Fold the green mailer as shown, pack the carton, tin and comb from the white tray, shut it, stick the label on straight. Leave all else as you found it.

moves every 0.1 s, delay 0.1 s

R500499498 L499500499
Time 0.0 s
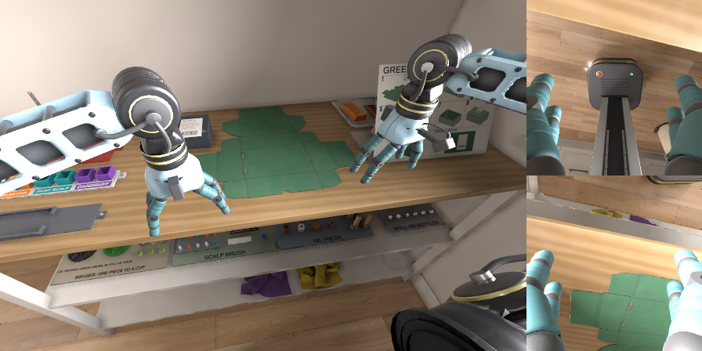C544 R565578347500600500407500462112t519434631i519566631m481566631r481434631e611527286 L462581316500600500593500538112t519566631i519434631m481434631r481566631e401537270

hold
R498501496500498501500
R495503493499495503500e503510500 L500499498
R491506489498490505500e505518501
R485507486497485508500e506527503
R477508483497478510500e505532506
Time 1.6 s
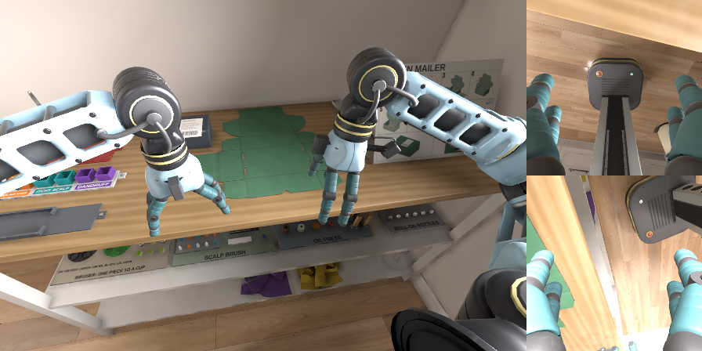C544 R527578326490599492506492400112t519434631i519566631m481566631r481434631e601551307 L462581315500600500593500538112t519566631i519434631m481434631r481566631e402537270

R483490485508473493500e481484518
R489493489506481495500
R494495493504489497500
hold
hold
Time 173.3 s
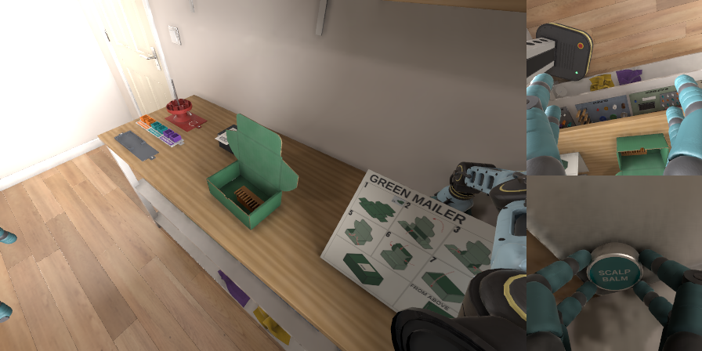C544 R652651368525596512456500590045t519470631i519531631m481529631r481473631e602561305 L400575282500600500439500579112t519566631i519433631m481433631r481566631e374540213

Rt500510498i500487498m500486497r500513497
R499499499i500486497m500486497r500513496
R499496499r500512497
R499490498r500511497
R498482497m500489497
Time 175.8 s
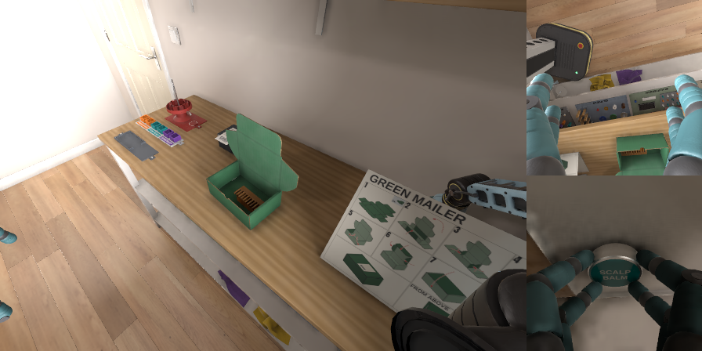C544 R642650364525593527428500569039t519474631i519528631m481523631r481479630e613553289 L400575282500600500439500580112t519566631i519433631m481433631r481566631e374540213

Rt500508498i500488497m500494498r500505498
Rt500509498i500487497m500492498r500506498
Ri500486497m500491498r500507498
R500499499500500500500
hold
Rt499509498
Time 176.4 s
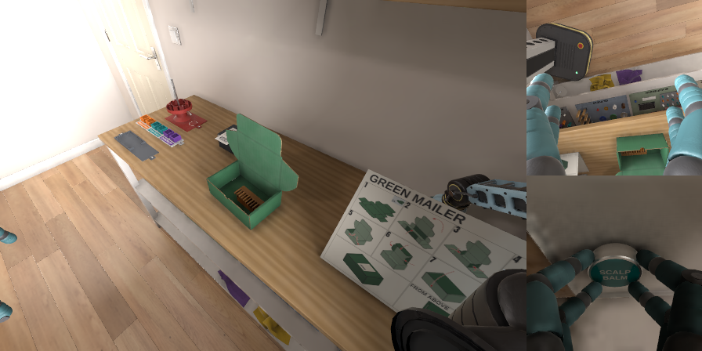C544 R642650364525593527427500569039t519474631i519528631m481523630r481479630e613553290 L400575282500600500439500579112t519566631i519433631m481433631r481566631e374540213

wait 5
Rt500506499i500490498m500494499r500505499
Rt500502500i500497500m500498500r500501500
Rt500499500i500501500m500501500r500499500
Rt500497500i500503500m500504500r500496500
Rt500495500i500505500m500507500r500493500
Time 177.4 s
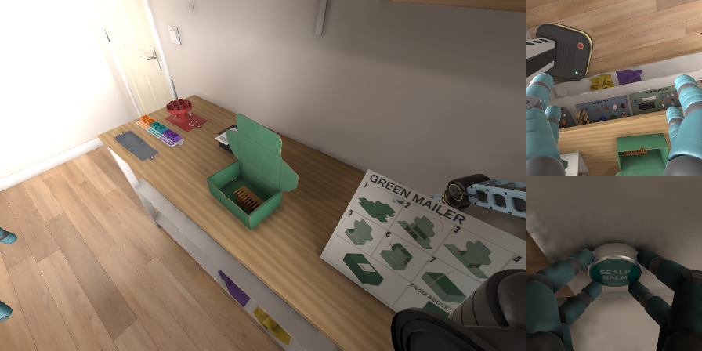C544 R642650364525593527427500569041t519472631i519530631m481523631r481479630e613553289 L400575282500600500439500579112t519566631i519433631m481433631r481566631e374540213

Rt500489500i500511500m500516500r500484500
Rt500492500i500508500m500515500r500487500
Ri500503500m500509500
Rm500502500
hold
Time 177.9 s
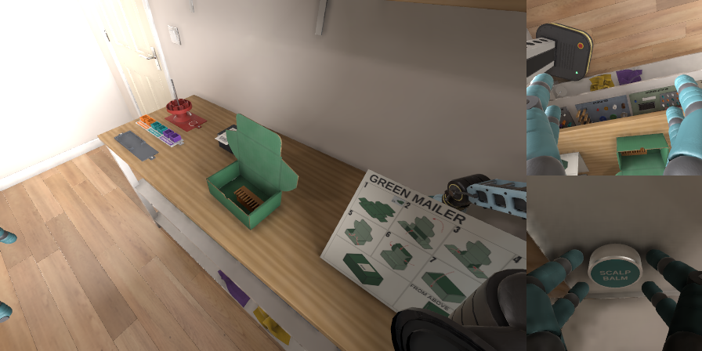C544 R642650364525593527427500569059t519463631i519538631m481538631r481464630e613553289 L400575282500600500439500580112t519566631i519433631m481433631r481566631e373540213

R500499499499500501500
R501500499496500503500r500499501
R501500499493500506500
R502500500491500509500
R501501501489500511500
R501502502489500511500
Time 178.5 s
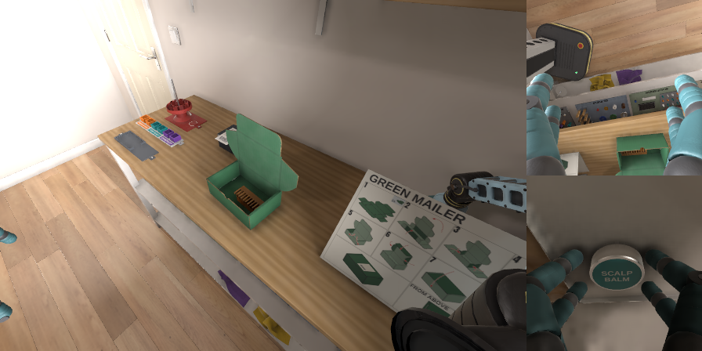C544 R643650364520596520428501569059t519463631i519537631m481537631r481463631e611554293 L400575282500600500439500579112t519566631i519433631m481433631r481566631e373540213

R500503502491500509500
R499501501495500506500
R498500500
hold
hold
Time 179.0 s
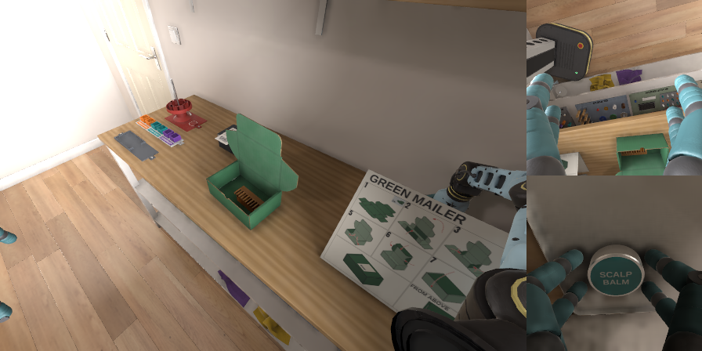C544 R643652364509599509427500569058t519463631i519537631m481537631r481462631e605558301 L400575282500600500439500580112t519566631i519433631m481433631r481566631e374540213

hold
Rt500501500i500499500m500499500r500501500
Rt500505500i500495500m500495500r500505500
hold
Rt500505500i500495500m500495500r500505500
Rt500505500i500495500m500495500r500505500
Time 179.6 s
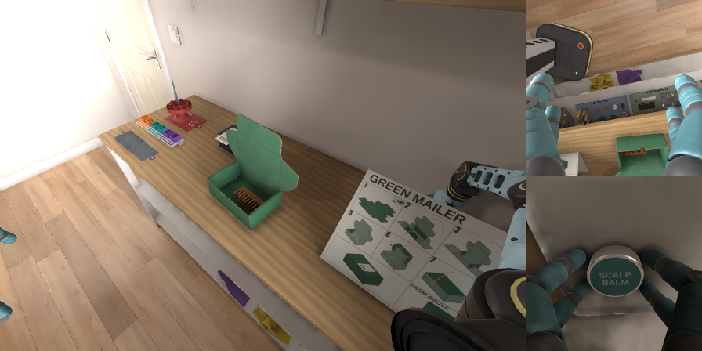C544 R643652364508599509428500569052t519466631i519534631m481534631r481466631e605558302 L400575282500600500439500579112t519566631i519433631m481433631r481566631e374540213

Rt500505500i500495500m500495500r500505500
Rt500505500i500495500m500495500r500505500
Rt500505500i500495500m500495500r500505500
Rt499500500i500495500m500501500r500506500
Rt500502499i500497499m500497499r500504499
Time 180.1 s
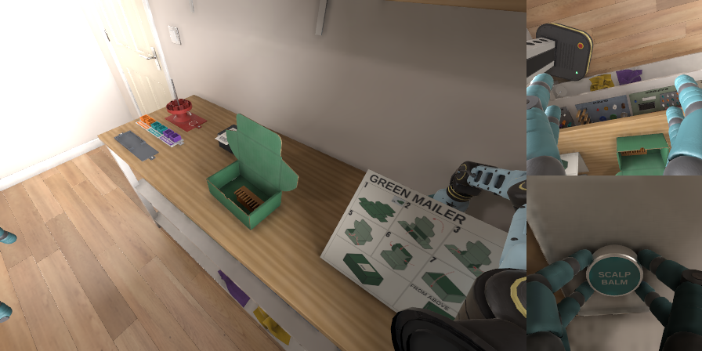C544 R643651364508599509428500569042t519472631i519530631m481529631r481471631e605558302 L400575282500600500439500579112t519566631i519433631m481433631r481566631e374540213

R500500499t500505499i500492498m500491498r500508498
Rt500509498i500487497m500485497r500512497
Rt500509498i500486497m500485497r500513496
R500497499500500500500
R500493499m500487497
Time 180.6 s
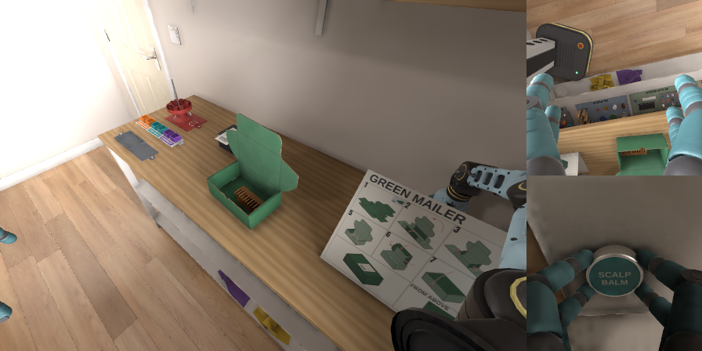C544 R643652364508599509428500569039t519473631i519528631m481528631r481473631e605558302 L400575282500600500439500579112t519566631i519433631m481433631r481566631e374540213

R498486499
R497477499
R493469499
R490464501
R490470501
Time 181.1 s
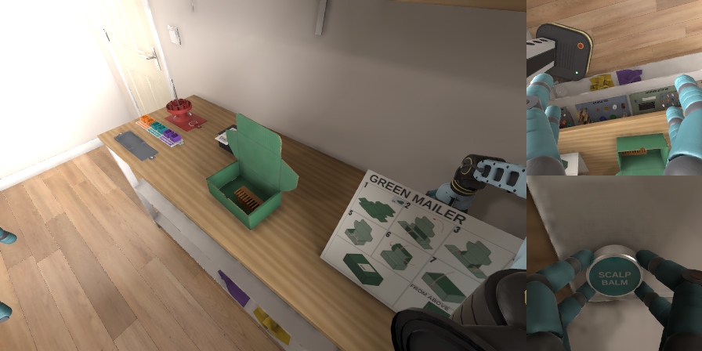C544 R641644364508599509428500569039t519473631i519528631m481528631r481473631e608555298 L400574282500600500439500579112t519566631i519433631m481433631r481566631e373540213

R493481501
hold
hold
hold
hold
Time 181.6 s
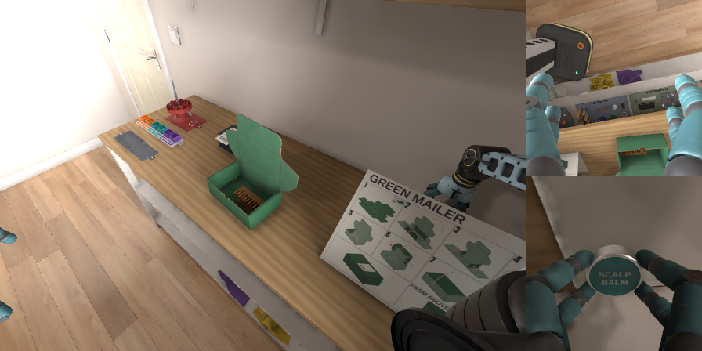C544 R639638365508599509428500569039t519473631i519528631m481528631r481473631e610552294 L400575282500600500439500579112t519566631i519433631m481433631r481566631e373540213

R479486507500492500500 L500500500t500493500i500508500m500508500r500493500
R458473517500485500500 L500500501t500488500i500512500m500512500r500488500
R442462525500479500500 L499501503t500488500i500511500m500511500r500488500
R438459528500477500500 L499501504t500489500i500510500m500510500r500489500
R436460528500477500500 L499501504t500489500i500511500m500511500r500489500
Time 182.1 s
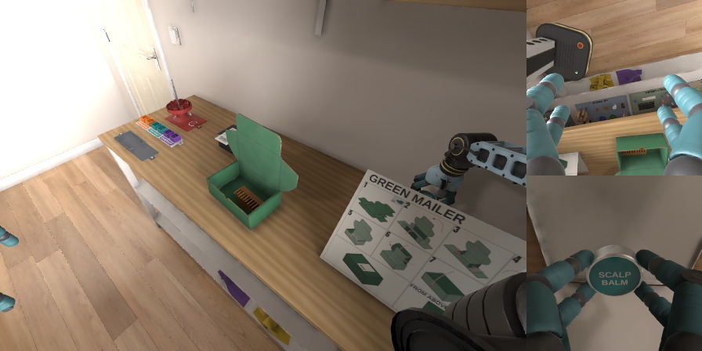C544 R626630371507599510417500556039t519473631i519528631m481528631r481473631e611551293 L400575283500600500439500579093t519554631i519445632m481445632r481554631e373540214

R435463527500477500500 L500501504t500489500i500511500m500511500r500489500
R432467526500478500500 L500501503t500489500i500510500m500510500r500489500
R430471524500478501500 L500501503t500489500i500510500m500510500r500489500
R427476523500479501500 L500501504t500488500i500510500m500510500r500489500
R426478522500479501500 L500501504t500488500i500511500m500511500r500489500
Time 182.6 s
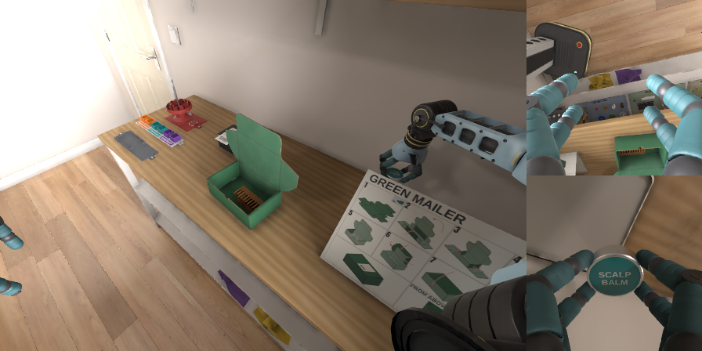C544 R598616382504599512403500526039t519473631i519528631m481528631r481473631e607549299 L400575285500600499439500579062t519537631i519459632m481459632r481539631e373540215

R425479519500479500500 L500501504t500488500i500511500m500511500r500488500
R425478512500477500500 L500500504t500495500i500512500m500512500r500489500
R427476497500471501500 L500500504t500496499i500506499m500506499r500494499
R430474482500465501500 L500500503i500506499m500506499r500495499
R434473468500460501500e499492500 L501501503t500495499i500506498m500506498r500494498
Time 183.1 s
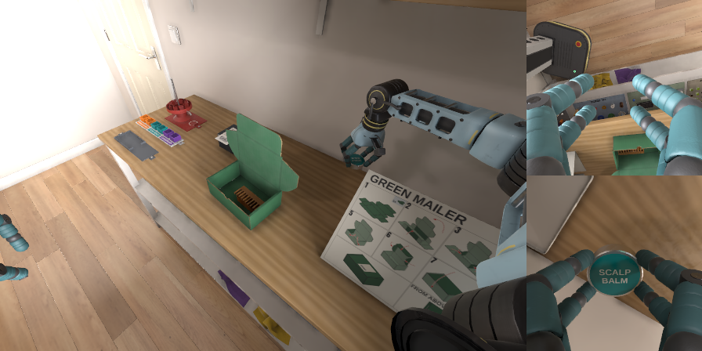C544 R567607386499599512400500491038t519474630i519528631m481528631r481473631e599546309 L400576287500600499439501579035t519525631i519473631m481473631r481525631e374539217

R438472459500459501500e501489498 L501501503t500489498i500516496m500516496r500485496
R440472455500459501500e500490499 L501501503t500497500i500506499m500506499r500495499
R440472454500459501500 L500500504t500503501i500498501m500498501r500503501
R439473454499459500500 L500500504
R439474455499458500500 L500501504r500506502
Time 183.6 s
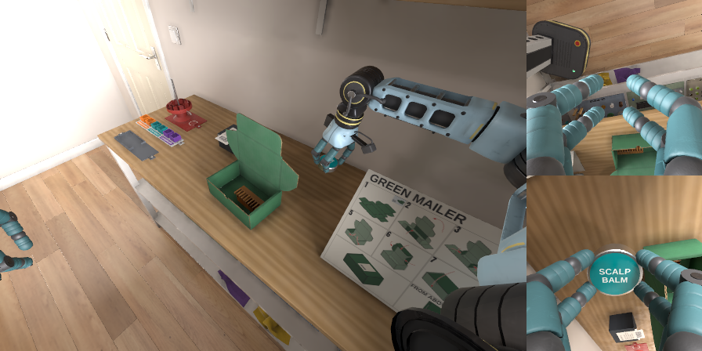C544 R540595370492599510423501437038t519474630i519528631m481528631r481473631e598542309 L401576289500600499439500579024t519521631i519480630m481480630r481519630e374539220

R437475458499458500500 L501501504
R435477461499458501500 L501501504
R434480465499459501500 L501500504
R435483469499461501500e460487524 L500501504
R441486473499465501500e460487521 L500501504
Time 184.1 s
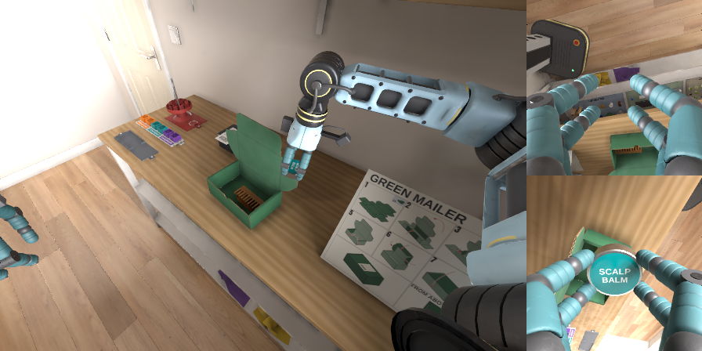C544 R513585353489599504472501404038t519474630i519528631m481528631r481473631e590538316 L401576292500600500439500579029t519523631i519477631m481477631r481523631e374539222

R451488478499471501500 L501501504
R468492485500481501500
hold
hold
hold
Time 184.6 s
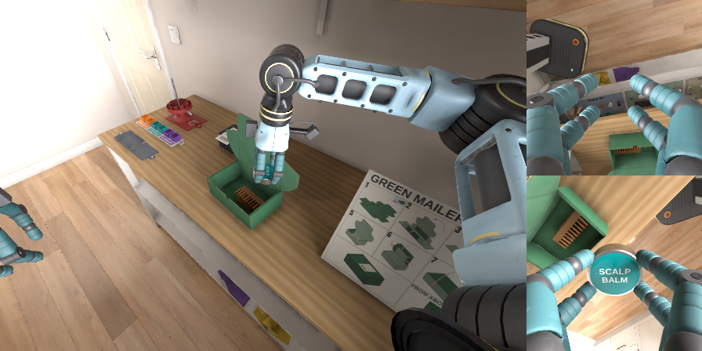C544 R498581346488599500504500400038t519474630i519528631m481528631r481473631e577534322 L401577293500600500439500580029t519523631i519477631m481477631r481523631e375538223

L501499499
hold
hold
hold
R502500499 L501499500
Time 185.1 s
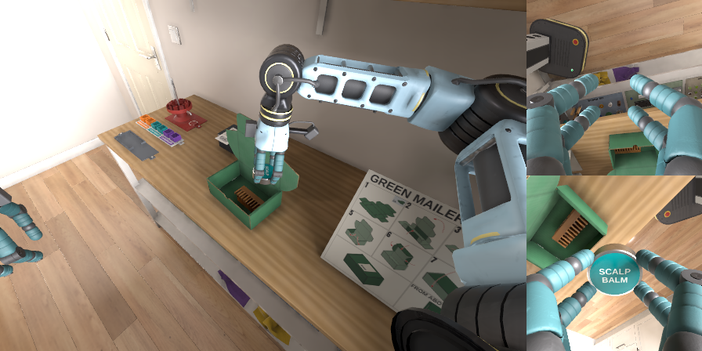C544 R498582346488599500504500400038t519474630i519528631m481528631r481473631e577534322 L401577293500600500439500580029t519523631i519477631m481477631r481523631e375538223

hold
hold
hold
hold
hold
B501503496
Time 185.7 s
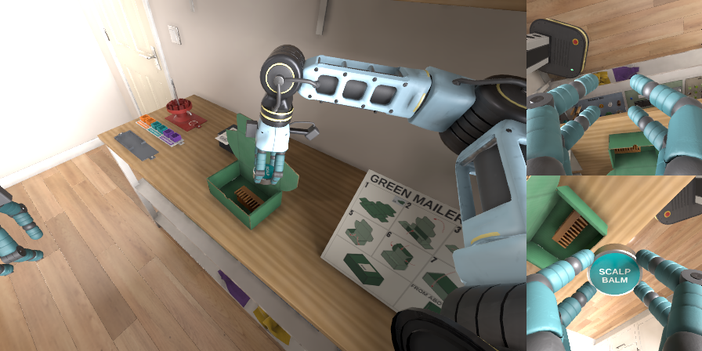C544 R498582346488599500504500400038t519474630i519528631m481528631r481473631e577534322 L401577293500600500439500579029t519523631i519477631m481477631r481523631e375538223

B504509488
B507517479
L497501499 B511524470
B514529463
B516535455
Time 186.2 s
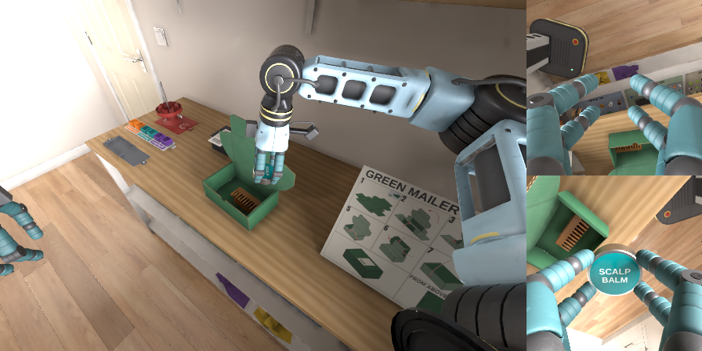C544 R498582347487599500504500400038t519474630i519528631m481528631r481473631e576534323 L400576293500600500439500579029t519523631i519477631m481477631r481523631e375538222

B518540448
R501499499 B521545441
B524549436
Ri501487497m501486497r501511498 B526553431
B528556427
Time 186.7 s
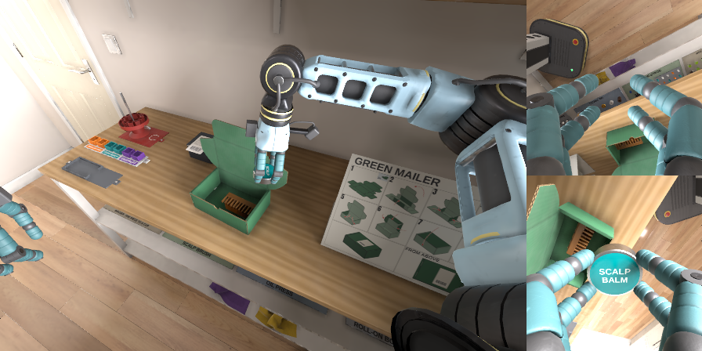C544 R498582347487599500504500400038t519474630i519528631m481528631r481473631e577535325 L401576294500600500439500579029t519523631i519477631m481477631r481523631e377539220

B530559423
B531560421
B531561419
B531562419
B531562419
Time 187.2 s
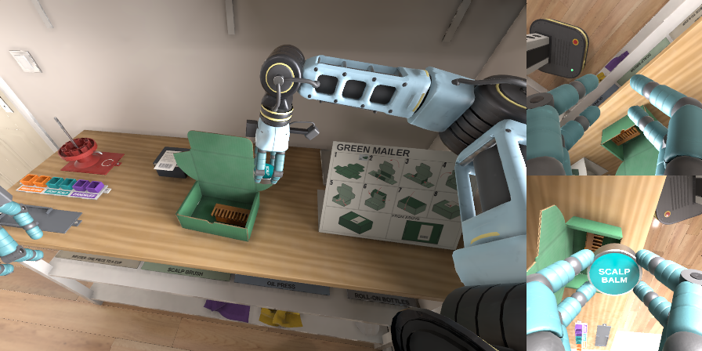C544 R498582347488599500504500400038t519474630i519528631m481527631r481473631e578535325 L401577293500600500439500580029t519523631i519477631m481477631r481523631e379538220

B531560420
B530559423
B528557426
B526554430
B525550434
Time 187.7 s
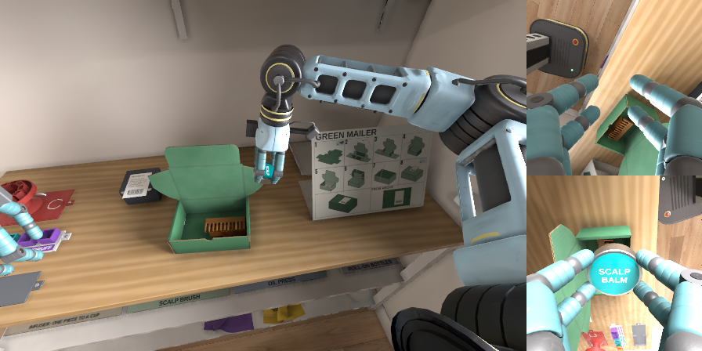C544 R498582347488599500504500400038t519474630i519528631m481527631r481473631e578534324 L401577293500600500439501580029t519523631i519477631m481477631r481523631e379538220

B522546440
B520541446
B517536453
B514530461
B511524469
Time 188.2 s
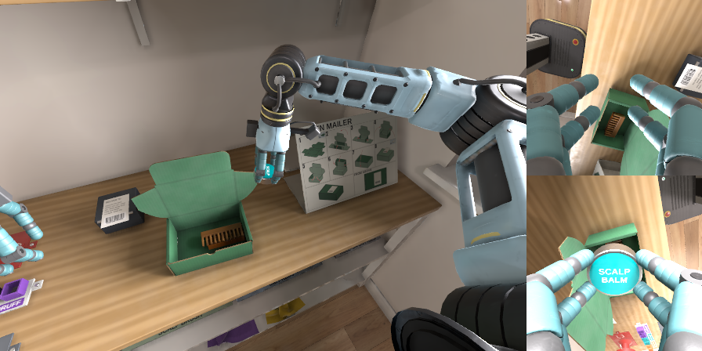C544 R498582346488599500504500400038t519474630i519528631m481527631r481473631e579534323 L401577293500600500439501580029t519523631i519477631m481477631r481523631e377538221

B508518477
Ri501487497m501487496r501512497 B505512485
B502505493
hold
hold
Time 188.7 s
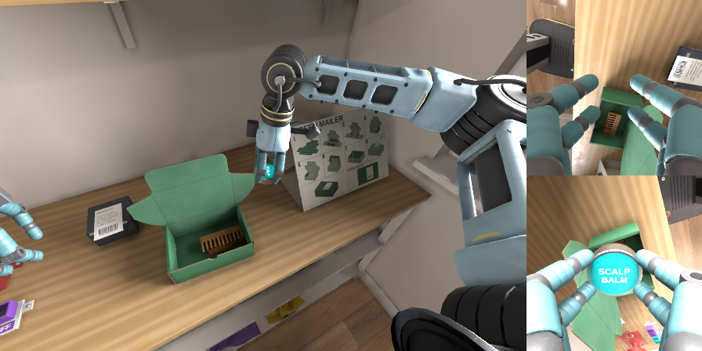C544 R498582346488599500504500400038t519474630i519528631m481527631r481473631e578534322 L401577293500600500439500580029t519523631i519477631m481477631r481523631e375538223

hold
hold
hold
hold
hold
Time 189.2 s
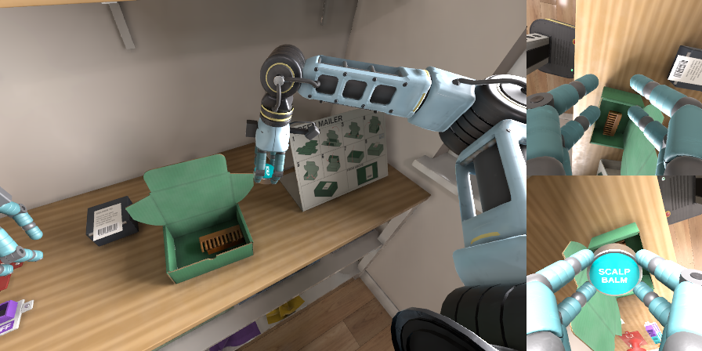C544 R498582346488599500504500400038t519474630i519528631m481527630r481473631e577534322 L401577293500600500439500579029t519523631i519477631m481477631r481523631e375538223

hold
hold
R501503499 L501503499
R500509499e499509501 L500509499e500509502
R500517499e499516501 L500517499e500516501
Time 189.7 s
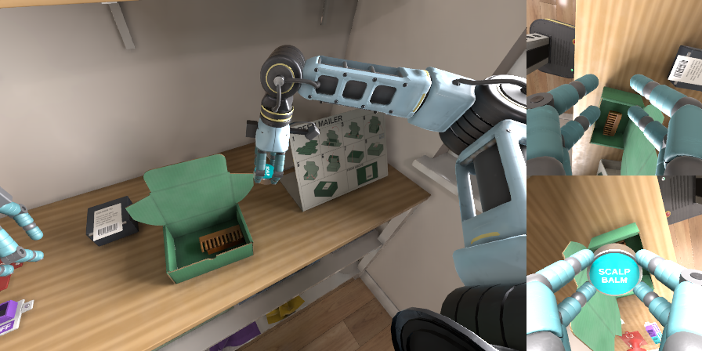C544 R498582346487599500504500400038t519474630i519528631m481527630r481473631e577534322 L401577293500600500439500579029t519523631i519477631m481477631r481523631e374538223

R501524499t499507499i501487497m501487497r501512497e499523501 L501525499e500522501
R501525499i501487497m501487497r501512497e499524500 L501526499e500524501
R501526499i501488497m501487497r501512498e499526500 L501526499e500526501
R501527499i501488497m501487497r501512497e499527500 L501526499e500527501
R501527499i501488497m501487497r501512497e499528501 L501526499e500528502
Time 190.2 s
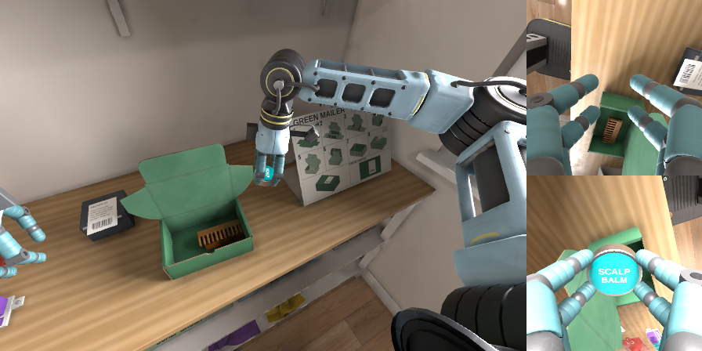C544 R498583346487599500504500400038t519473631i519527631m481527630r481473631e577534322 L401578293500600500439500579029t519523631i519477631m481477631r481523631e374538223

R501525499i501488497m501487497r501512497e499526501 L501525499e500525502
R501523499i501488497m501487497r501512497e499523501 L501523499e500523501
R500520499i501488497m501487497r501512497e498521500 L501520499e500521501
R500523499i501488497m501487497r501512497e498524500 L501523499e500524501
R501524499i501488497m501487497r501512497e498527500 L500525499e500526501
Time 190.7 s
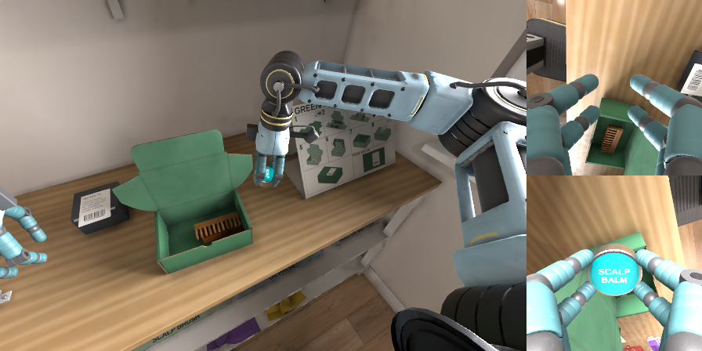C544 R498584346487599500504500400038t519473631i519527631m481527630r481473631e577534322 L401579293500600500439500579029t519523631i519477631m481477631r481523631e374538223

R501527499i501488497m501487497r501512497e499529501 L500528499e500529501
R501525499i501488497m501487497r501512497e499527501 L500525499e500526501
R501523499i501488497m501487497r501512497e499524501 L501522499e500524501
R501517499i501488497m501487497r501512497e499521500 L501517499e501521502
R501510499i501488497m501487497r501512497e498515500 Le501514503
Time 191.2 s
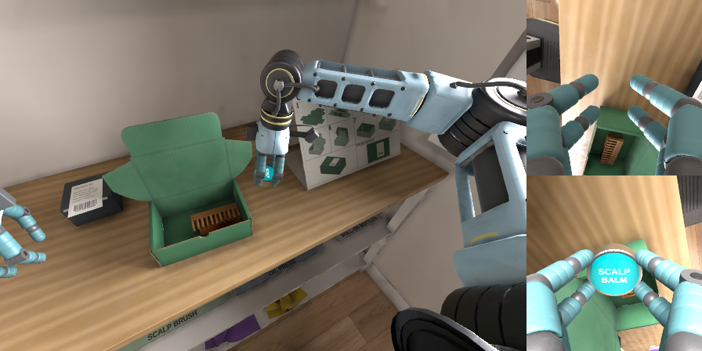C544 R498584347488599500504500400038t519473631i519527631m481527630r481473631e577535322 L401578293500600500439500579029t519523631i519477631m481477631r481523631e374538223

Ri501488497m501487497r501512497 L501504499
Ri501488497m501487497r501512497
Ri501488497m501487497r501512497
Ri501488497m501487497r501512497
Ri501488497m501487497r501512497
Ri501488497m501487497r501512497
R489503496500496499500i501488497m501487497r501512497
R466509491501489497500i501488497m501487497r501512497
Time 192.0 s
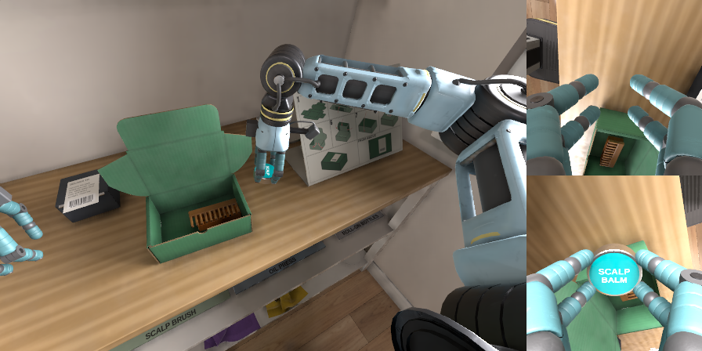C544 R498582347488599500504500400038t519473631i519527631m481527630r481473631e577535322 L401577293500600500439500580029t519523631i519477631m481477631r481523631e375538223

R444515487501482495500i501488497m501487497r501512497
R431518484501477494500i501488497m501487497r501512497
R426519481501478494500i501488497m501487497r501512497 L499501499
R425517478502483495500i501488497m501487497r501512497
R426514475502489497500t499508498i501488497m501487497r501512497
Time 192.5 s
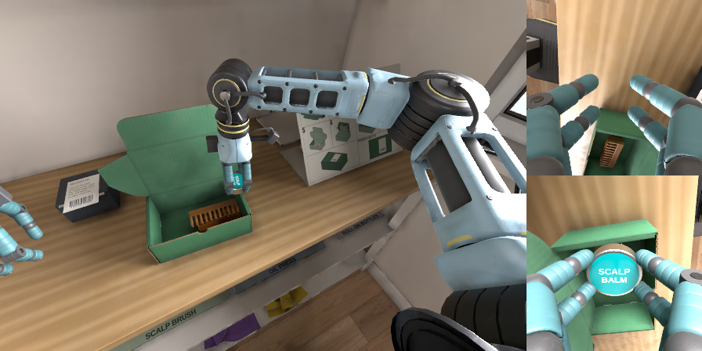C544 R477587342495600498527499404038t519473631i519527631m481527630r481473631e555535327 L401577293500600500439500579029t519523631i519477631m481477631r481523631e375538223

R426512474502494498500i501488497m501487497r501512497
R430516475502496499500i501488497m501487497r501512497
R438527477501498499500i501488497m501487497r501512497
R453542482501498500500i501488497m501487497r501512497
R472558490i501488497m501487497r501512497
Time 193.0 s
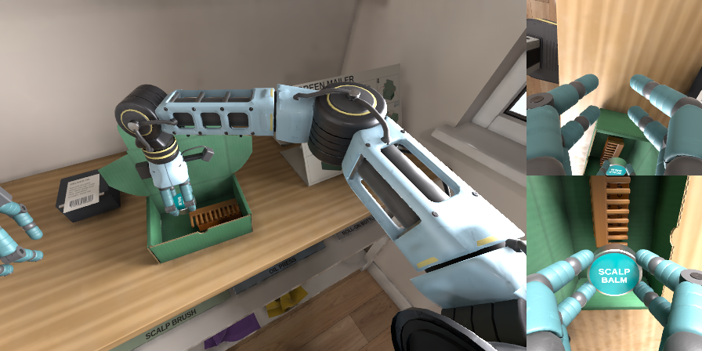C544 R448595332500600499538499407038t519473631i519527631m481527630r481473631e524538322 L401577293500600500439500579029t519523631i519477631m481477631r481523631e375538223

R488560496i501488497m501487497r501512497
R498548499501500501500i501488497m501487497r501512497
R501531499i501488497m501487497r501512497
R502517499i501488497m501487497r501512497
R501508499i501488497m501487497r501512497
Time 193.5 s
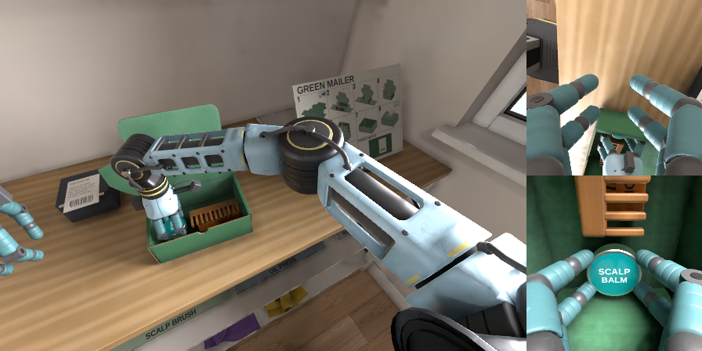C544 R440615329500600500539499408038t519473631i519527631m481527630r481473631e515548318 L401577293500600500439500580029t519523631i519477631m481477631r481523631e375538223

Ri501488497m501487497r501512497
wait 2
Rt500504499i501493499m501493499r501507499
Rt500501500i500499500m500499500r500501500
Rt500498500i500502500m500502500r500498500
Rt500496500i500504500m500504500r500496500
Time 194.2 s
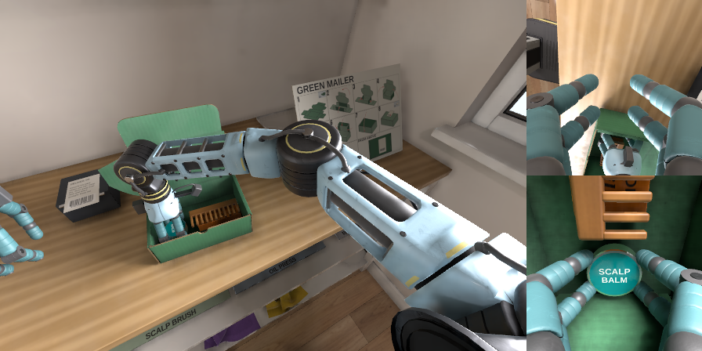C544 R440617330500600500539500408039t519473631i519528631m481528631r481473631e515549318 L401577293500600500439500579029t519523631i519477631m481477631r481523631e375538223

Rt500493500i500506500m500506500r500493500
Rt500493500i500506500m500507500r500493500
Rt500496500i500504500m500503500r500496500
Ri500501500
R502498499
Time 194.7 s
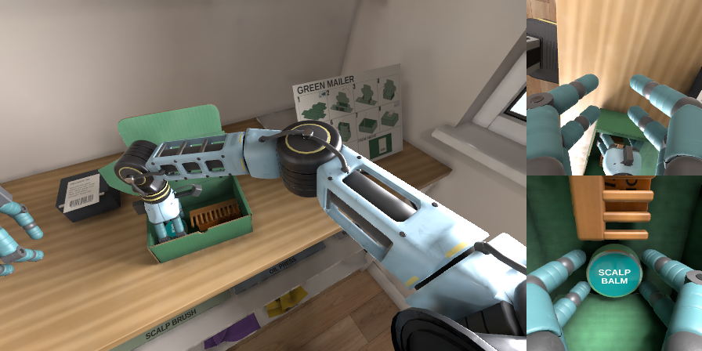C544 R440618329500600500539500408054t519465631i519535631m481535631r481465631e515549318 L401577293500600500439500580029t519523631i519477631m481477631r481523631e375538223

R502497500
R502484500
R501459500
R508439501500501501500
R521432505500502502500e524464510
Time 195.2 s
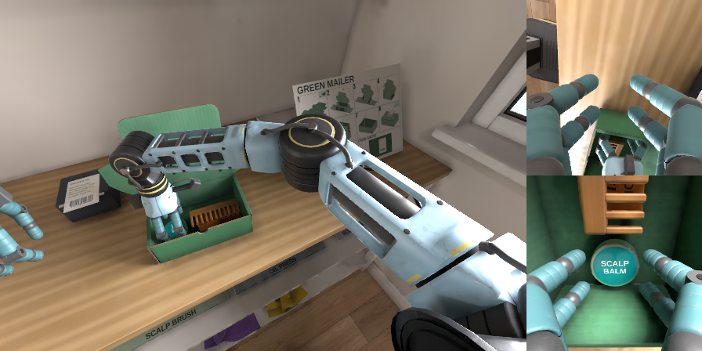C544 R440610330500600500538500408054t519465631i519535631m481535631r481465631e516547318 L401577293500600500439500579029t519523631i519477631m481477631r481523631e375538223

R539439510500503503500e543467516
R558453516500505504500e562472519
R571465520500506504500e574483518
R578473522500507505500e581490513
R580475522501507505500e582493505
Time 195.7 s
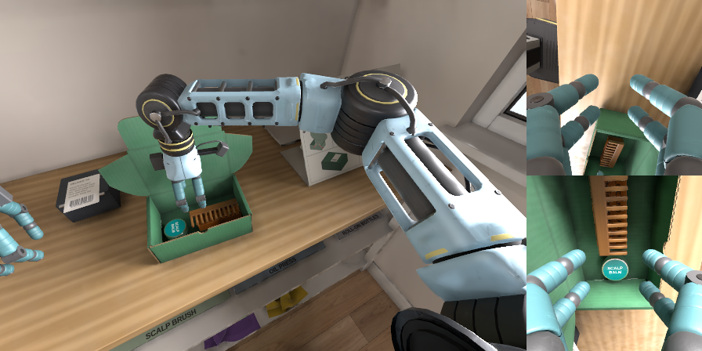C544 R459588336494600501533503406054t519465631i519535631m481535631r481465631e535534325 L401577293500600500439500580029t519523631i519477631m481477631r481523631e375538223

R580477521501507505500
R579477519500507505500
R578478518500506504500
R573480517500506504500
R564482514500505503500
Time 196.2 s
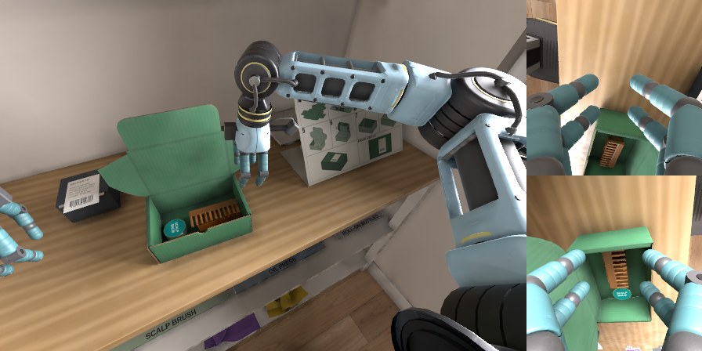C544 R491579345486599504523507403054t519465631i519535631m481535631r481465631e569533324 L401577293500600500439500579029t519523631i519477631m481477631r481523631e375538223

R549487510500504502500
R529492506
R513497502500501500500
hold
hold
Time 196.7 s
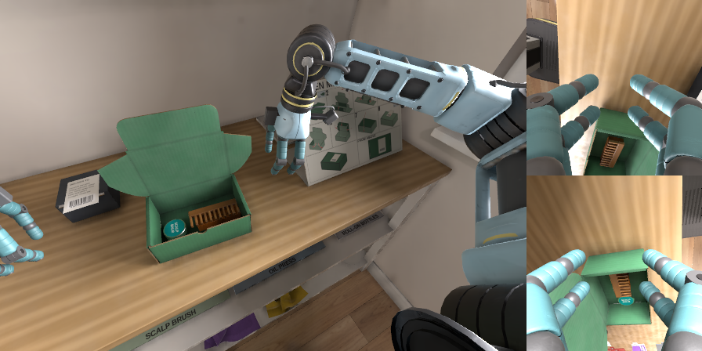C544 R506574349483598504519507402054t519465631i519535631m481535631r481465631e585535318 L401577293500600500439500579029t519523631i519477631m481477631r481523631e374538223

hold
R499494518502495504500t500505500i500495500m500495500r500505500 L500493522506505497500
R496489536504491507500t500503500i500498500m500498500r500502500 L500488545512510494500
R492487550505487510500t500504499i500493499m500493499r500507499 L499484564517514491500
R487488553505486510500t500504500i500496500m500496500r500505500e480498510 L499484571519515491500
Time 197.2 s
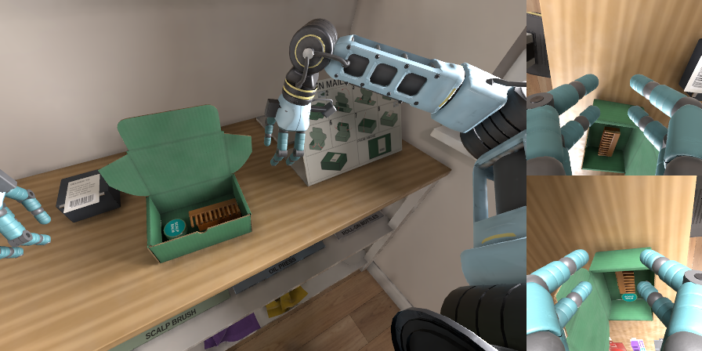C544 R505572356478597505524510404048t519468631i519532631m481532631r481468631e584535319 L400575303505600507445497583029t519523631i519477631m481477631r481523631e375538227

R475493544504490507500t500504500i500495500m500495500r500505500 L502486572517513492500
R463497531t500504501i500496501m500496501r500504501 L508489569515510494500
R456504513t500504500i500496500m500496500r500505500 L522497560510506496500
R455509498t500504500i500496500m500496500 L535505549
R459511489501500501500i500495499m500495499r500506499 L543510536
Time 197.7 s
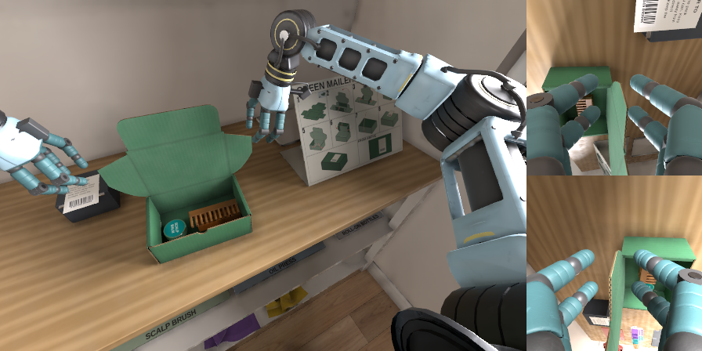C544 R492571370471595505534515407036t519474631i519526631m481526631r481475631e572534324 L404571331517596524457485589029t519523631i519477631m481477631r481523631e380537242

R466510486i500498500m500498500r500501500 L543512524
R478506490t500503499i500495499m500496499r500505499 L531508513
Rt499500500i500501500m500501500r500499500
Rt500500501i500501501m500500501 L506501501
Rm500501501
